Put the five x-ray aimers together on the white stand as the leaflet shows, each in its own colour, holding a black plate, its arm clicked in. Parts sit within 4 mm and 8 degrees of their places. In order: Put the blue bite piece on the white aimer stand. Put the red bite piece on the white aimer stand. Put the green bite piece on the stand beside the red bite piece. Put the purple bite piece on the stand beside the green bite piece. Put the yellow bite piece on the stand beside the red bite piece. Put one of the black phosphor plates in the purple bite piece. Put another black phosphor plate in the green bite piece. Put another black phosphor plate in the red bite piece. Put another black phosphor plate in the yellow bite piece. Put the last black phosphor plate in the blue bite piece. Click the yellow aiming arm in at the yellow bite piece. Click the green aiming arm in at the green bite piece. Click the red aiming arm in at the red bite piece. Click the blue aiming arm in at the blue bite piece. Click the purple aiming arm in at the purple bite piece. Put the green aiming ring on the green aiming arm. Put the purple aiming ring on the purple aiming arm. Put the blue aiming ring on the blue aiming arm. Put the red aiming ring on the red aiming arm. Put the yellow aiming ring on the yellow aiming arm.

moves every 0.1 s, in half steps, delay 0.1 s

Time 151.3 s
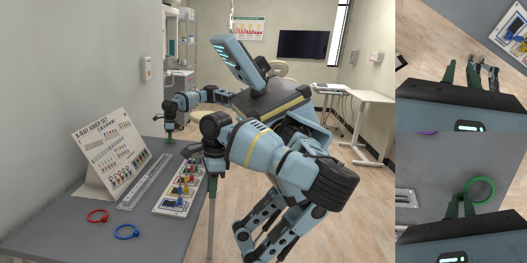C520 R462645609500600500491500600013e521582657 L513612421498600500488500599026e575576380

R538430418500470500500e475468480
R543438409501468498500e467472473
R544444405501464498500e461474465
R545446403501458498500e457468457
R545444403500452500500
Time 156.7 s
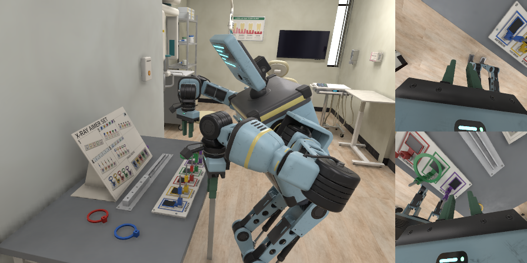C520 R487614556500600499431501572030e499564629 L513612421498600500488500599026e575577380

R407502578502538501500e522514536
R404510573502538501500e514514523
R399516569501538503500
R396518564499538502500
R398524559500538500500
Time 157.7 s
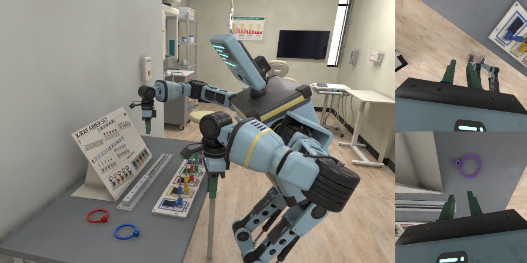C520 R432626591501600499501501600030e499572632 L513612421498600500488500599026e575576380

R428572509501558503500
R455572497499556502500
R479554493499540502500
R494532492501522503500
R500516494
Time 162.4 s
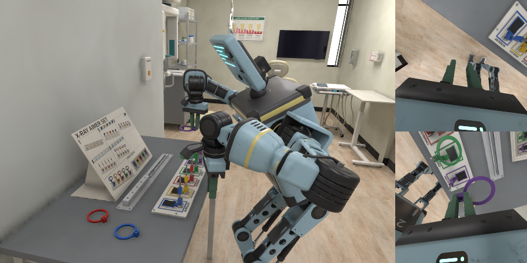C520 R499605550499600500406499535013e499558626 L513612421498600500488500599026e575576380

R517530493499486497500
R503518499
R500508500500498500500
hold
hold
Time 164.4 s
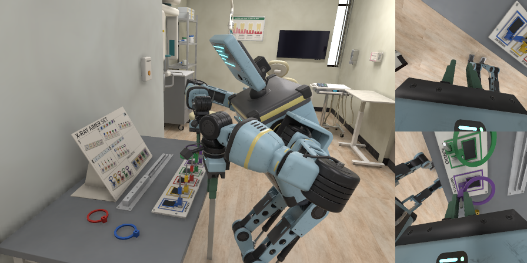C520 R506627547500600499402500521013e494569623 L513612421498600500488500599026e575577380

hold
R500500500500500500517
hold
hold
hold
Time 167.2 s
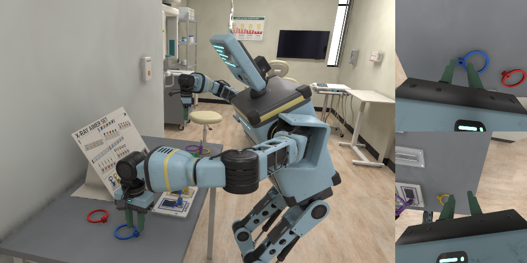C520 R485612613500600499487501599030e538577665 L454644420499600499407499537030e528581401

L501520498
L501524498
L500520500
R502500501500502500500 L500514500
L500508500
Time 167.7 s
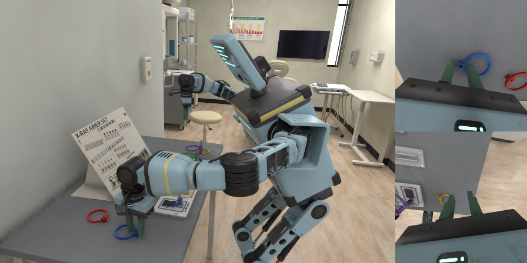C520 R485612613500600499487501599030e537577665 L454649419499600499407499538030e528583401

L500504500
hold
L500500500500500500470
hold
hold
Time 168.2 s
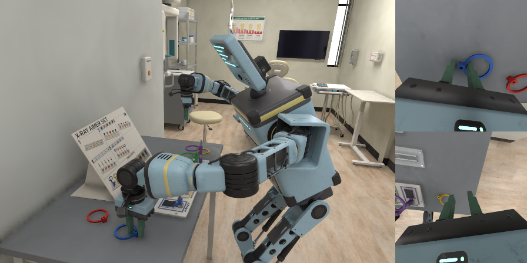C520 R485612613500600499487501599030e538577665 L454650419499600499407499538021e528583401

hold
hold
hold
L501480503
L506456508
L523432526500498500500
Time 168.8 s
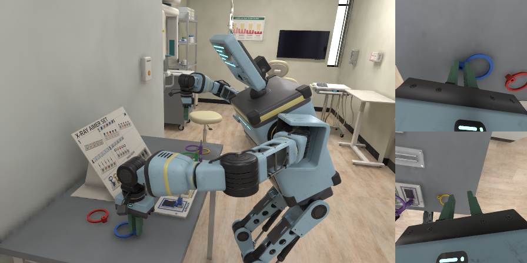C520 R485612613500600499488501599030e538577665 L455645420499600499408499538013e529581400

L542418547500494500500
R500500500 L553414558500492500500
L558416564501490498500e520458489
L560418569501488498500e516456496
L560422571501488498500e510458501
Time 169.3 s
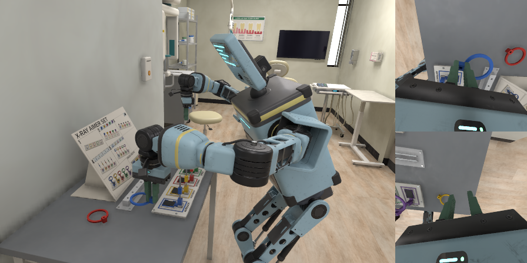C520 R485611613500600499488501599030e538577665 L467624434498600499405498532013e534573397

L567436575501488498500
L570446578501488498500
L562466569501490498500
L548484555501494498500
L527498534
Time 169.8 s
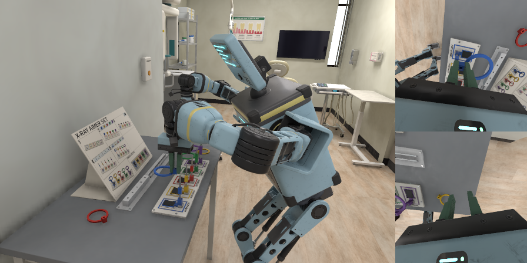C520 R485612613500600499488501599030e538577665 L485610455499600499402499521013e535564398

L510508514
L503510505
hold
L500502500500498500500
hold
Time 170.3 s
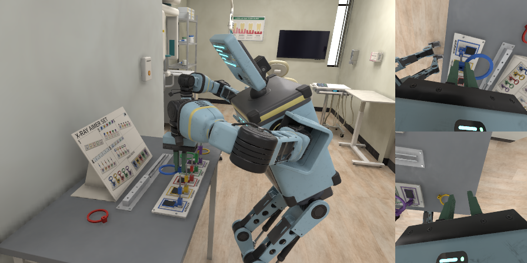C520 R485612613500600499488501599030e538577665 L486612457499600499402499521013e535564399

hold
hold
L500510500
L501520503
L502520501
L500518500
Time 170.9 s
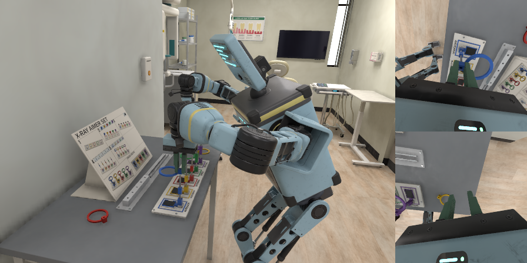C520 R485612613500600499488501599030e538577665 L486614457499600499402499520013e534565398

L500524500502500501500
L500532500e501508498
L500538500
L500536500
L500532500
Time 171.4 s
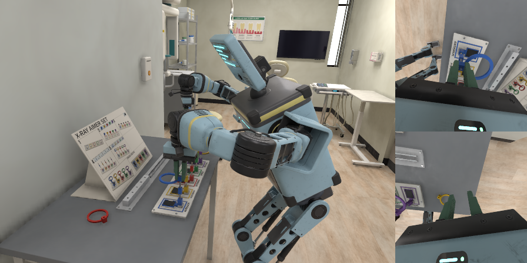C520 R485612613500600499488501599030e538577665 L486622457499600500402499520013e534568398

L500524500
L500516500
L500510500
hold
hold
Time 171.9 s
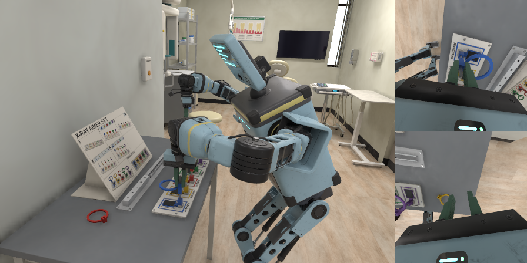C520 R485612613500600499488501599030e538577665 L486628457499600500402499520013e534571397

L500502500500500500517
hold
hold
hold
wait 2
L500482500
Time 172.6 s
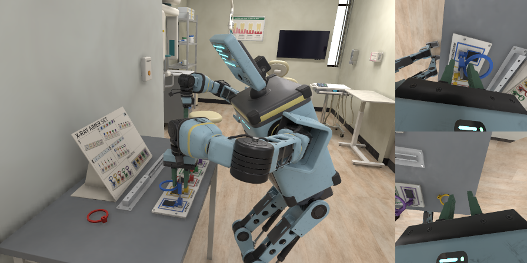C520 R485612613500600499488501599030e538577665 L486628457499600500402499520030e534571397

L501458503
L503428511
L506408521e494452519
L511400518e502448515
L517410505e508460509
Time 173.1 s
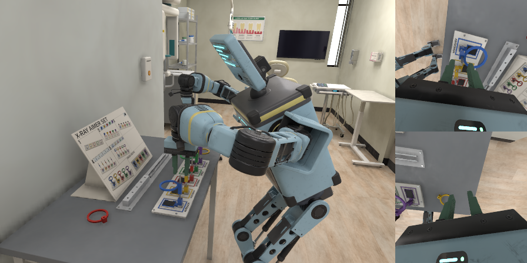C520 R485612613500600499488501599030e538577665 L487610460499600500402499520030e534561400

R500500500 L518446483e519480493
L514488467
L501528471
L486550485
L480546504
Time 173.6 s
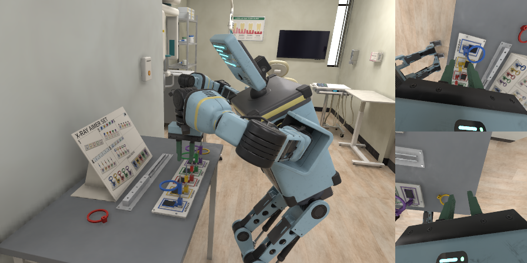C520 R485612613500600499487501599030e538577665 L490603456499600500402499520030e538561397

L480528517
L488512513
hold
L500502500500500500500
hold
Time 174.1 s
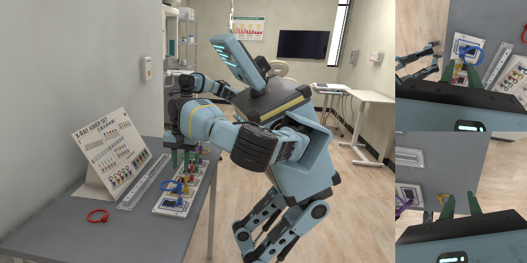C520 R485612613500600499488501599030e538577665 L487610458499600500402499520030e535564399

L500500500 B500500499
B499501491
B497502477
B496502461
B494503448
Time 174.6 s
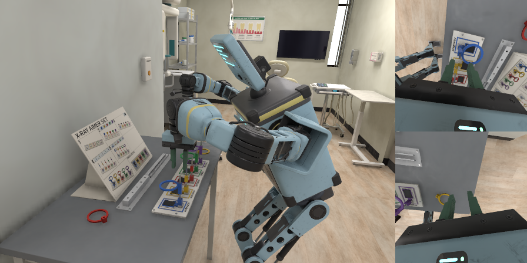C520 R488612616500600499491501600030e543577666 L485611460499600500403499524030e531564400

B493504439
B493504434
B493504432
B493504435
B494504442
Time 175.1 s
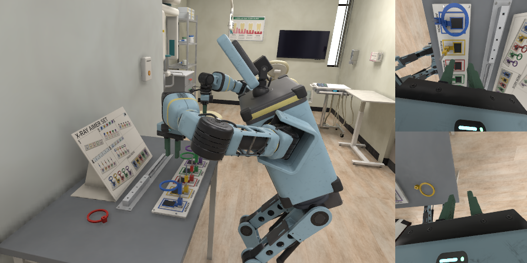C520 R519612638500600499517501599030e588577673 L476610488499600500412499548030e503564420

B495503454
B496502468
B498501484
hold
hold
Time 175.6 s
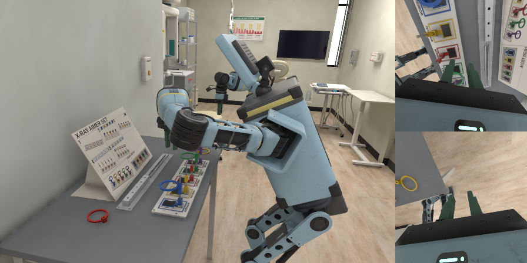C520 R536612646499600499529501596030e605577672 L474610503499600500419499559030e494564430

hold
hold
L499500497
L490504486
L476508470
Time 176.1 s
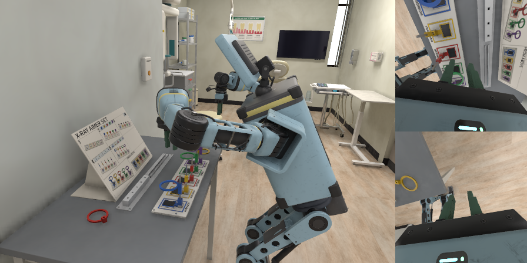C520 R536612646500600499529501596030e605577672 L474610503499600500419499559030e494564429

L456514445500502500500
L442520423
L437526413500502500500
L435528413e521518465
L432530414497502501500e520514470
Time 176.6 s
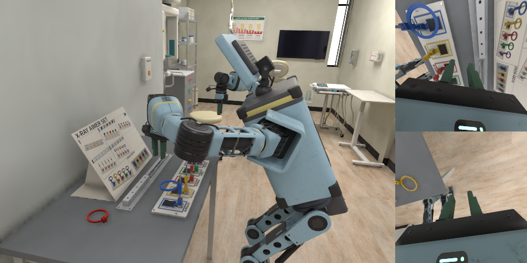C520 R536612646500600499529501596030e605577672 L462615486499600501420499560030e498570420

L432530414497504501500e515514478
L434532415
L434532417
L434534417500502500500
L434536417
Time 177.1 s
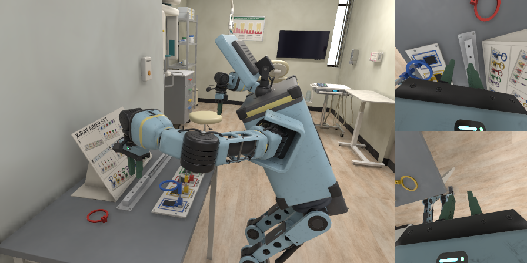C520 R536612646500600499529501596030e605577672 L443624462499600500421500561030e502574414

L434538417499502502500
L439544420
L446554431499502502500
L456560447
L473552471497502501500
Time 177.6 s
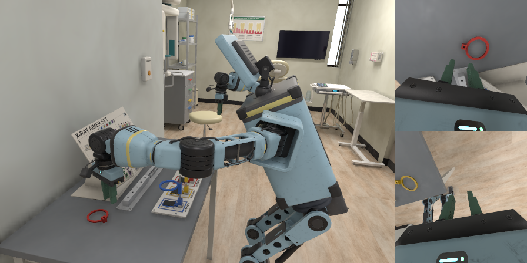C520 R536612646500600499529501596030e605577672 L427635440500600500422500563030e500580416

L490536493e493508508
L497518501e499502502
L499506502e500500500
Le500498500
hold
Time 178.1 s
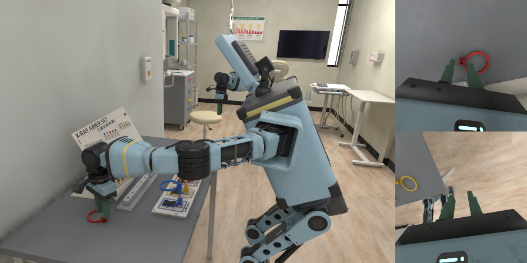C520 R536612646500600499529501596030e605577672 L423644435499600499423500564030e498582418

hold
L499512504502502501500
L499520504
L499524502
L499520502
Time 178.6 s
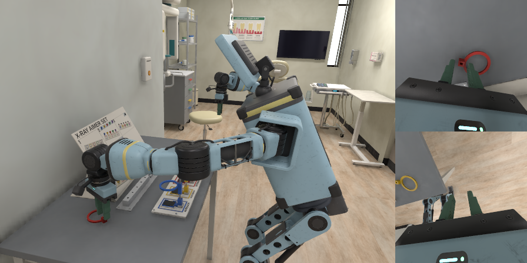C520 R536612646500600499529501596030e605577672 L423646436499600499423500564030e498583419

L500516500
L500510500
hold
hold
L500500500500500500470
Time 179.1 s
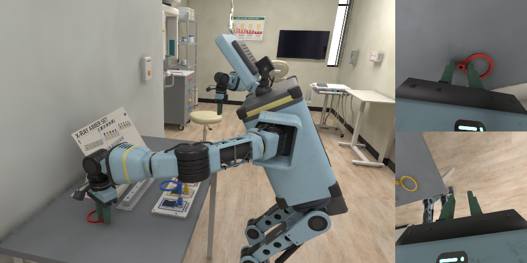C520 R536612646500600499529501596030e605577672 L423650436499600500423499564030e497584419

hold
hold
hold
hold
hold
L502478501
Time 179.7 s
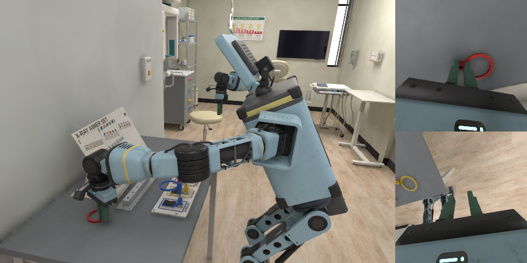C520 R536612646500600499529501596030e605577672 L423650436499600499423499564013e497584419

L508454507500498500500
L529436528500494500500
L554428548500492500500
L573430562500490500500
L581436569501488498500
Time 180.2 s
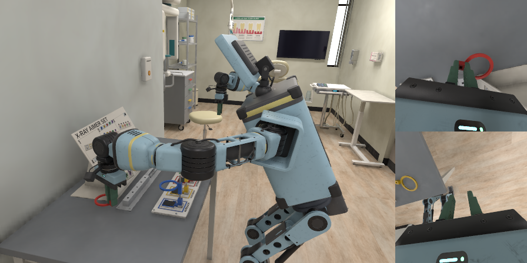C520 R536612646500600499529501596030e605577672 L431635444498600499420499561013e501580414

L584442572501486498500
L586446575501482498500e516478488
L586446575501480498500e510474495
L584442572501480498500
L584444572501480498500
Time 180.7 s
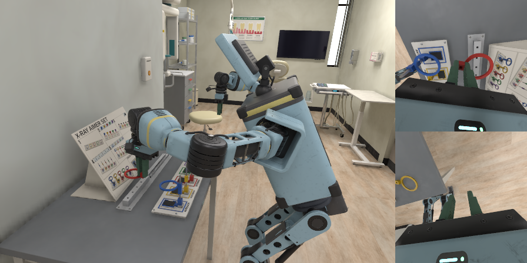C520 R536612646500600499529501596030e605577672 L454620464498600499412499547013e507574409

L584446574501478498500
L587452577501480498500
L590460580501482498500e482464530
L590470580501484498500e480458538
L592480583501486498500
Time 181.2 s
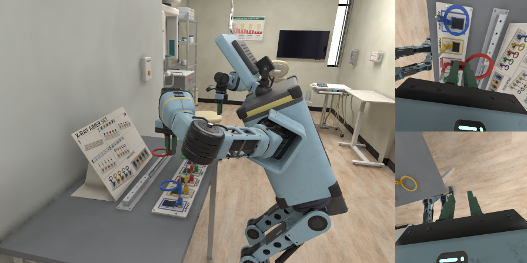C520 R536612646500600499529501596030e605577672 L480606488498600499404499529013e503564416

L585502577501488498500
L574522565503490499500
L546532541503492499500
L517532518
L505522506
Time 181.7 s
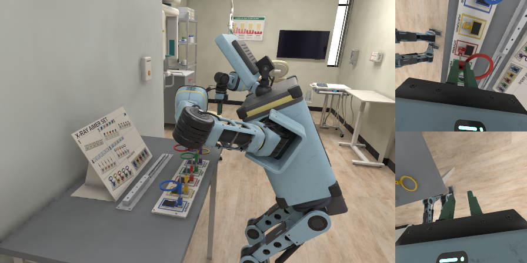C520 R536612646500600499529501596030e605577672 L496610501498600499402498521013e497561425

L502510501
hold
hold
hold
L499510502
L501516504
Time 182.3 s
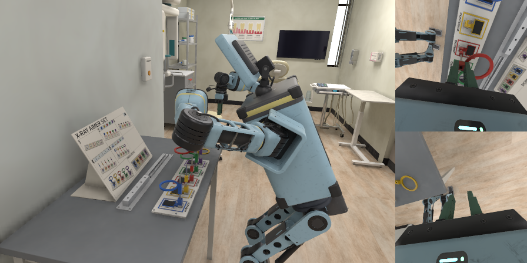C520 R536612646500600499529501596030e605577672 L496612502499600500402499521013e497562425

L501514504
L499510502
L500510500
L500514500e501500498
L500522500500498500500
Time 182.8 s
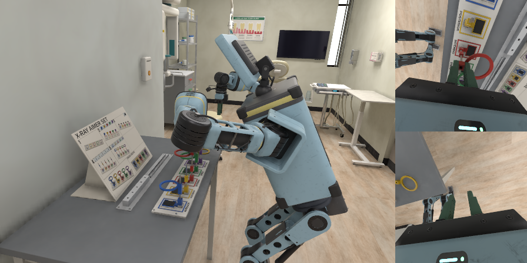C520 R536612646500600499529501596030e605577672 L496616502499600500402499521013e496563426

L498530499
L500536500
L500538500
L500532500
L500526500
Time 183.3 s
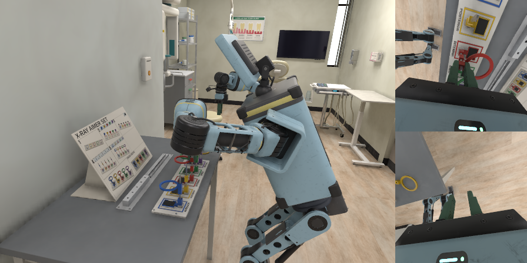C520 R536612646500600499529501596030e605577672 L496625502499600499402499520013e495568426

L500516500
L500510500
hold
hold
L500502500500500500517
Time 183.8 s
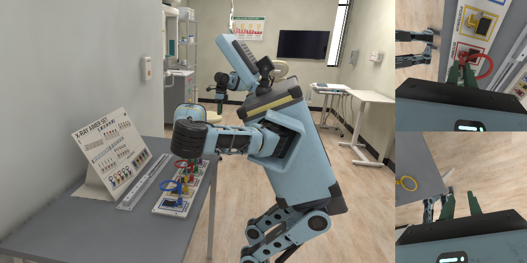C520 R536612646500600499529501596030e605577672 L496628502499600500402499520013e494569426

hold
hold
hold
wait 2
L500480500500502500500
L499456502500504500500e506474502
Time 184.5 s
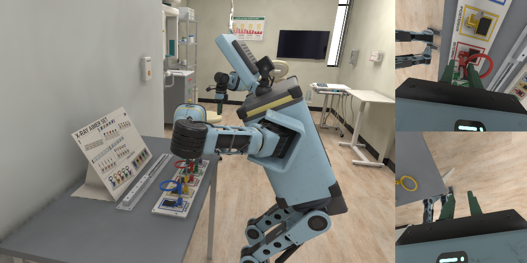C520 R536612646500600499529501596030e605577672 L496628502499600500402499520030e494569426

L499426510500510500500e505460510
L499406523500518500500e501452523
L500402546500528500500
L502412570499538497500
L503438593499550497500
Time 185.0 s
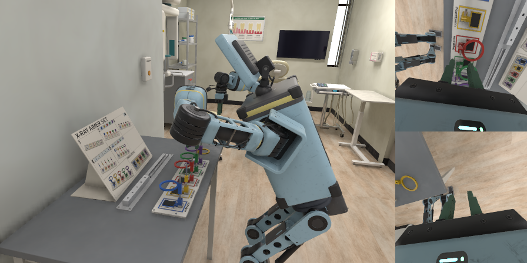C520 R536612646500600499529501596030e605577672 L496607508498600500406498534030e494558432

L504464608500558500500e474474611
L506494615500564500500e477488616
L506518615500570500500
L508542609501576498500
L510558604503578499500
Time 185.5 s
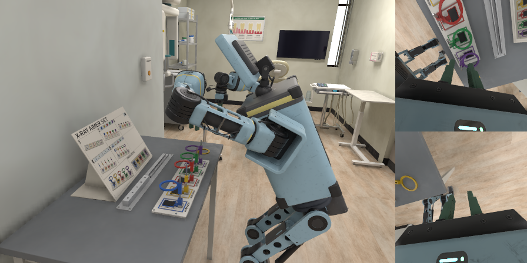C520 R536612646500600499529501596030e605577672 L496600536499600499439500579030e488554462

L510572597502578501500
L510580589502576501500e498548587
L512586583502574501500e502552580
L511590581502572501500e508556576
L511592579503570499500e514558578
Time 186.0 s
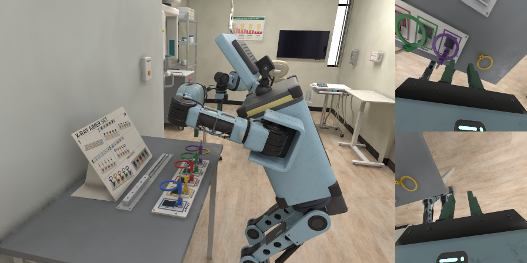C520 R536612646500600499529501596030e605577672 L499619562499600499508501600030e486567488

L510588576502566501500
L509576566502558501500
L505560552502550501500
L501542530502532501500
L499526510502516501500
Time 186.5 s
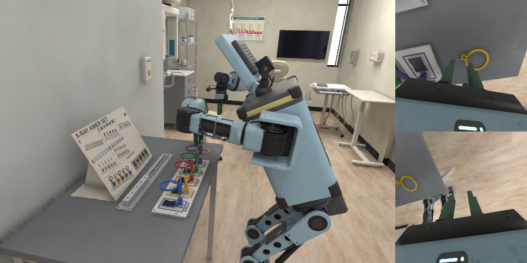C520 R536612646500600499529501596030e605577672 L501641582500600499564501577030e492581507

L499514502
L500506500
hold
hold
L499512497
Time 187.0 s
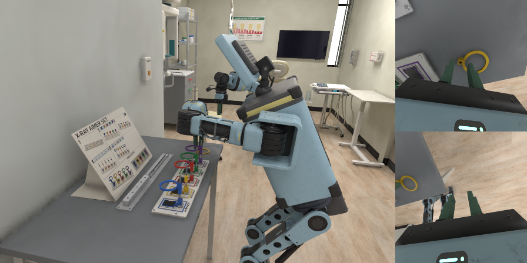C520 R536612646500600499529501596030e605577672 L501644583500600500567500574030e492582507

L499522497
L500524500
L502522501
L502516501
L500510500
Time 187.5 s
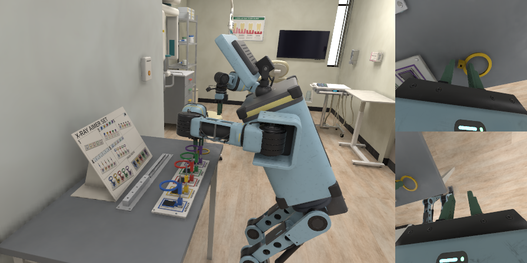C520 R536612646500600499529501596030e605577672 L501649583500600500567500574030e492585507

L498506499
hold
hold
L500500500499500502470
hold
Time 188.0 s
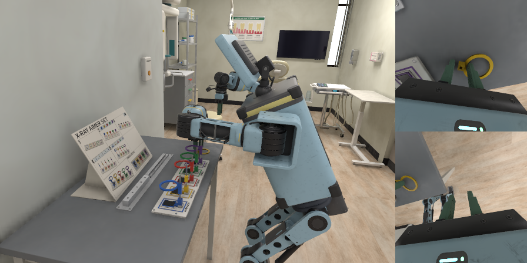C520 R536612646500600499529501596030e605577672 L501650582499600500567500574030e492586507

hold
hold
hold
hold
L500480500500498500500
L498456493500492500500
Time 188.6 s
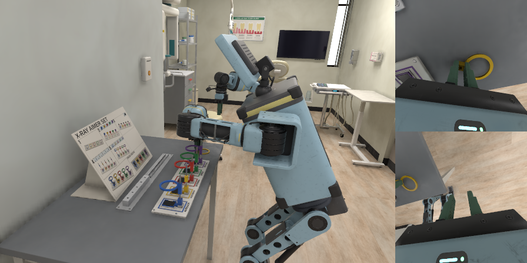C520 R536612646500600499529501596030e605577672 L501649582499600500567501574013e492585508

L492432472500476500500
L487414448501462498500
L483410428501452498500
L480418414498444499500
L480424408498436499500e482444411
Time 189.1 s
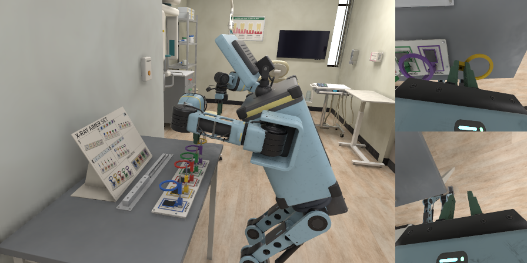C520 R536612646500600499529501596030e605577672 L498629570499600501540500591013e487575497

L484428403498428499500
L486434397498422499500
L489442394498420499500
L490450390498420499500
L491458386498424499500e516470388
